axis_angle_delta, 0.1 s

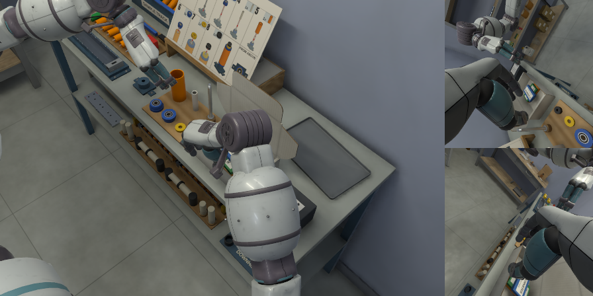R 615 -45 1056, 15 9 -98, -17 98 7, 51, tips 22 22 153, 30 94 155, 6 94 155. L 674 205 1127, 41 -12 -91, 26 97 -1, 36, tips 21 -30 153, 30 -86 154, 6 -86 154. Base. Camera 236 -541 1895, 41 46 -79, 75 -67 0

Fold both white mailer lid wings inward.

right position: 1.9 -2.6 1.4; rotation: 0.09 -0.29 0.95 9.4; gripper: 4.1; thumb: 0.0 0.6 0.0; index: 0.0 -0.5 0.0; middle: 0.0 -0.5 0.0
left position: 0.9 -1.2 -0.3; rotation: 0.02 0.02 -1.00 8.2; gripper: 3.6; thumb: 0.0 0.0 0.0; index: 0.0 0.0 0.0; middle: 0.0 0.1 0.0
base: 0.0 0.0 0.0
